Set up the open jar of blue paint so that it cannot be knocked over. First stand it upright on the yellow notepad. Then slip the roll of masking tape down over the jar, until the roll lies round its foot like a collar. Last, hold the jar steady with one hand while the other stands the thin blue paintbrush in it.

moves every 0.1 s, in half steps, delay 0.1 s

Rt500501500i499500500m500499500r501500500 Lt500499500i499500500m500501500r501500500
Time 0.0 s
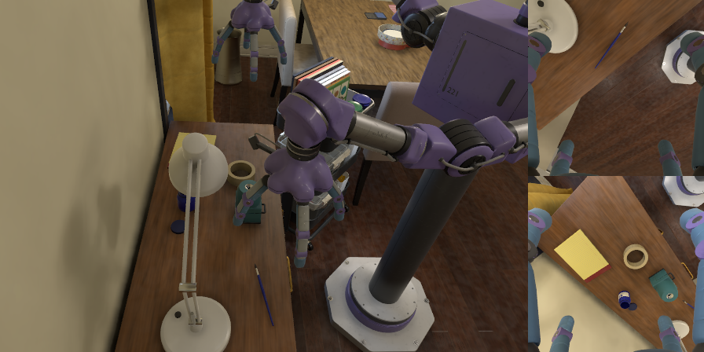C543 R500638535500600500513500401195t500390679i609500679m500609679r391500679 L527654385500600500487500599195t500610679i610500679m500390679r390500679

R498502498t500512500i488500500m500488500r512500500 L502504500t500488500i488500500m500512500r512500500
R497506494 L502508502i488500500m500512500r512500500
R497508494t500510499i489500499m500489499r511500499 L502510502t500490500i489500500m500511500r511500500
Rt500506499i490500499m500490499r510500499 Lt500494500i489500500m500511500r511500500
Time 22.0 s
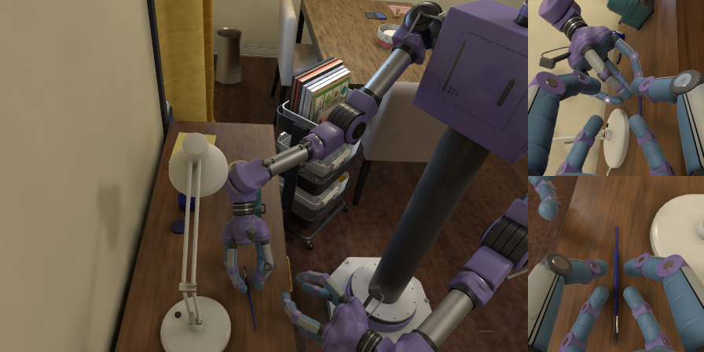C543 R509722386514573433421549537036t500472679i527500679m500528679r472500679 L538707371429517568568541561060t500540679i540500679m500460679r460500679

R500510500
R500510500
R500512500
R500512500
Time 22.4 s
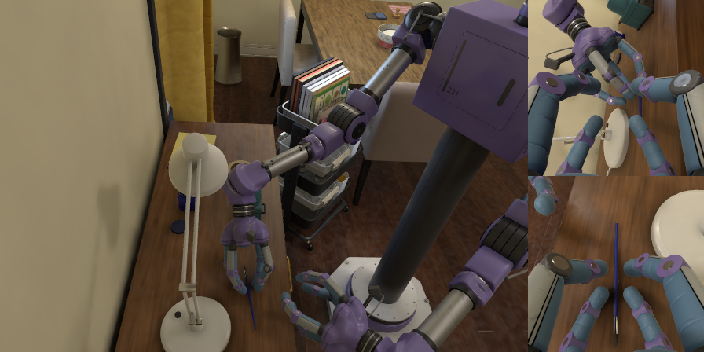C543 R509725386514573433421549537036t500472679i527500679m500528679r472500679 L538707371429517568568541561060t500540679i540500679m500460679r460500679

R500510500
R500500500
Rm499501501
hold
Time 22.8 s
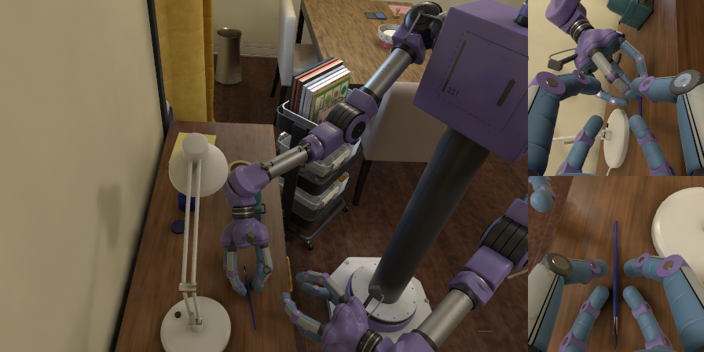C543 R509726386514573433421548537035t500472679i527500679m501527678r473499679 L538707371429517568568541561060t500540679i540500679m500460679r460500679

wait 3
R502502500t500504500i495500500m500495500r505500500
R502504500
R500506500t500504500i494500500m500495500r505500500
Rt500504500i494500500m500495500r505500500
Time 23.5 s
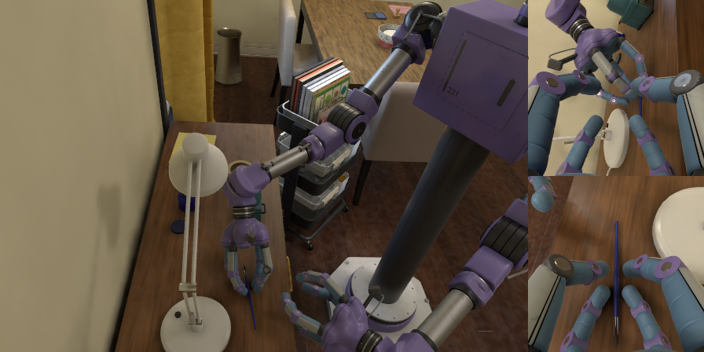C543 R509726386514573433421548537031t500474679i526500679m500525679r475500679 L538707371429517568568541561060t500540679i540500679m500460679r460500679

R500506500t500504500i494500500m499495500r505500500
R500506500t500504500i494500499m499495500r505500500
R500506500t500505500i494500499m499495500r505501500
R500506500t500505500i494500499m499496500r504501500
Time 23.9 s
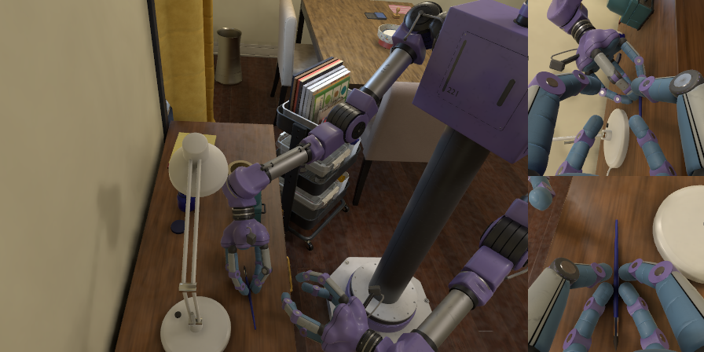C543 R509727386514573433421548537018t500480679i518500679m501517678r482499679 L538707371429517568568541561060t500540679i540500679m500460679r460500679

Rt500505500i495500500m499496500r504501500
Rt500505500i495500500m499496500r504501500
Rt500505500i495500500m499496500r504501500
R502502500502500500500t500505500i494500500m499495500r505501500
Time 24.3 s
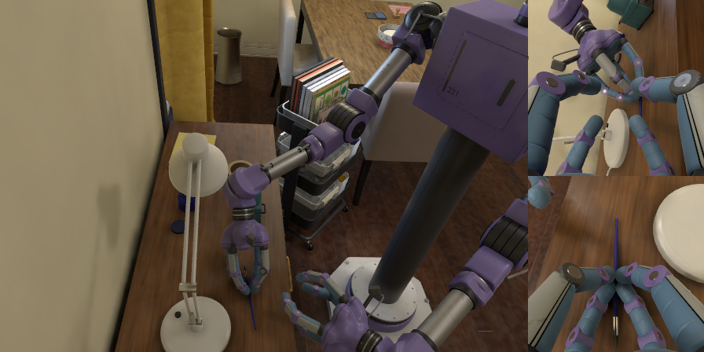C543 R509727386514573433421548537008t500485679i513500679m501513679r487499679 L538707371429517568568541561060t500540679i540500679m500460679r460500679

R510502503510500501500t500506500i494500499m499494500r506501500
R519502508516500503500t500507499m499494499r506501499
R523504510520500504500t500506497i490500495m499493496r507501496
R523504510522500504500t500508495i489500494m498491495r509501495
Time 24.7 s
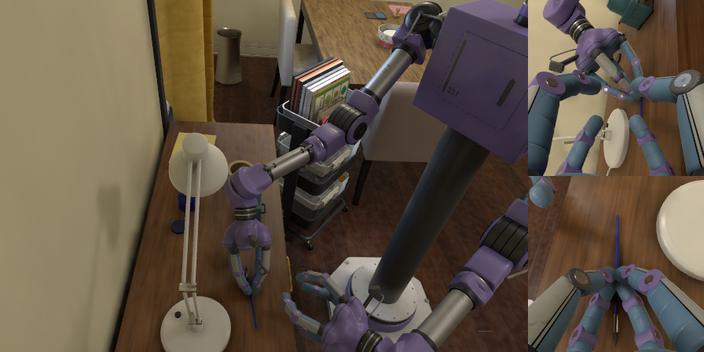C543 R510727387513577437420545539004t500488681i512500682m502511681r489499681 L538707371429517568568541561060t500540679i540500679m500460679r460500679

R523504510522500504500t500508496
R525504512522500504500i490500495
R525506510522500504500t500507496r508501496
R523506510522500504500
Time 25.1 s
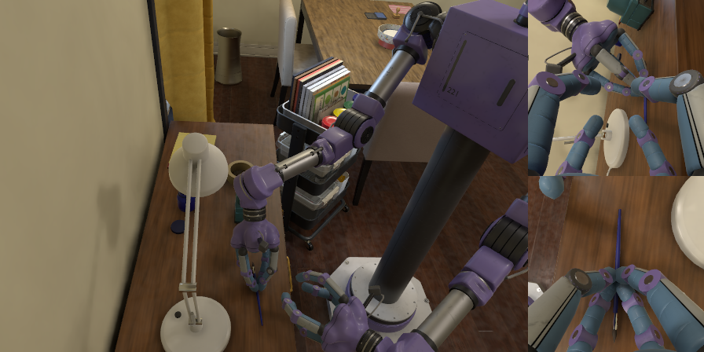C543 R515727390510585449419537546002t500489681i511499681m501511680r490500680 L538707371429517568568541561060t500540679i540500679m500460679r460500679

Rm498492496
R508508505506500500500i488500497r507501496
Ri489499497m498493496
Rt500506496
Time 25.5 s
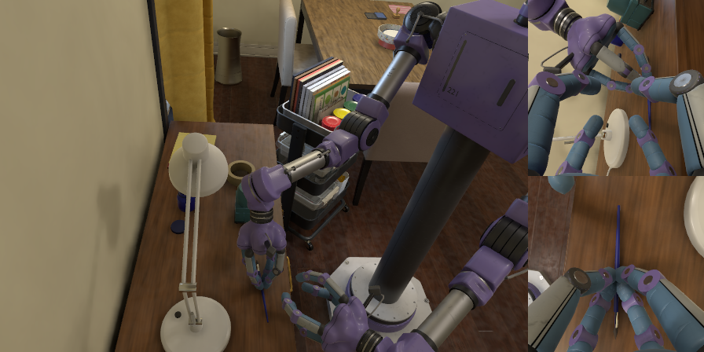C543 R518727391508590457418530549003t500488680i511499682m501511680r490500680 L538707371429517568568541561060t500540679i540500679m500460679r460500679

R502508502502500498500
hold
Rm497494496r506501497
R504506502t500505497i493499496m497496497r503501497
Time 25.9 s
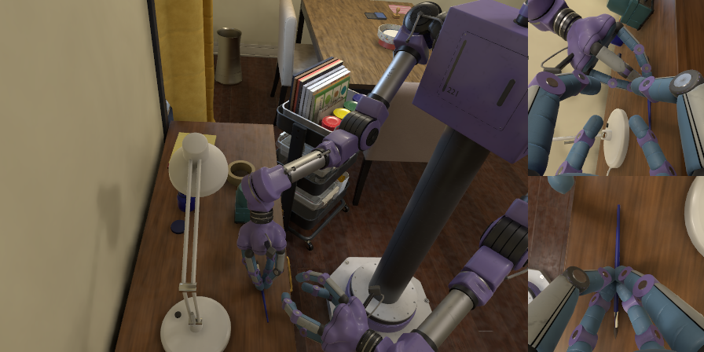C543 R518727391508590457418530549004t500487680i510498683m501510680r490499680 L538707371429517568568541561060t500540679i540500679m500460679r460500679

R504502502t500496498i503500498m497506499r494502499
R502498502506500500500t500486499i516500497m497516500r483502500
R498492504518502503500t500483499i520500497m498519500r481502500
R498488504526502504500t500488499i517500498m499516500r484501500
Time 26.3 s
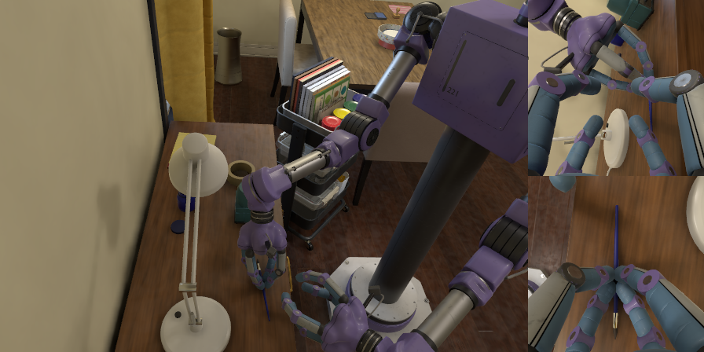C543 R518727392508591459418529550013t500482679i513498681m499515678r485500678 L538707371429517568568541561060t500540679i540500679m500460679r460500679

R498490504528502504500m500508500r492500500
R496496504528502504500t500499500i503501500m501502500r498499500
R496496504528502506500t500501500i500501500
R498496504522502506500
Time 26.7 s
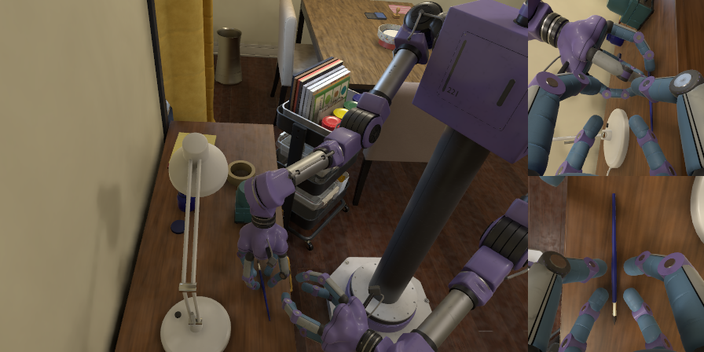C543 R517726393505597477418517555040t500470678i529498679m499530678r470501678 L538707371429517568568541561060t500540679i540500679m500460679r460500679

Rt500501500m500499500r501500500
hold
Rt500501500i499501500m501499500r501500500
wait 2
R504502500
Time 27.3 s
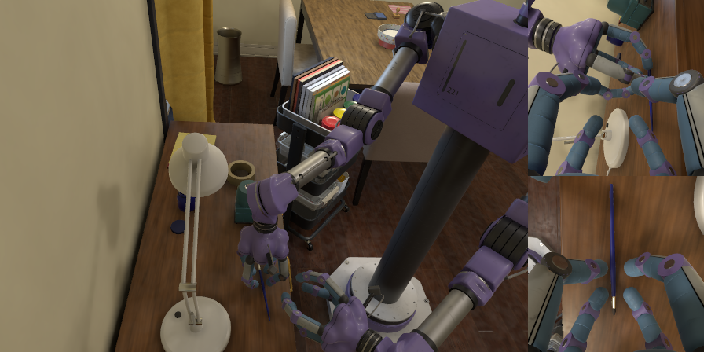C543 R517725394502599486419510557037t500472678i528500679m500528678r472500678 L538707371429517568568541561060t500540679i540500679m500460679r460500679

R506506500500498500500
R506508500
R502510502
R500510502
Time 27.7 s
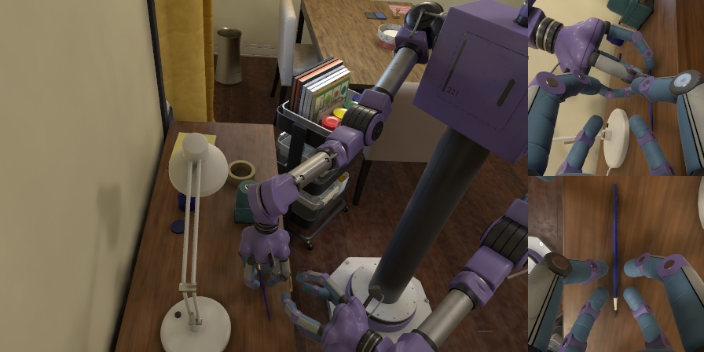C543 R518726394502599486418510557036t500472678i528500679m500528678r472500678 L538707371429517568568541561060t500540679i540500679m500460679r460500679

R500512500
R500510500
R500500500t500500501m500500501r500500501
Rm500500501r500500501
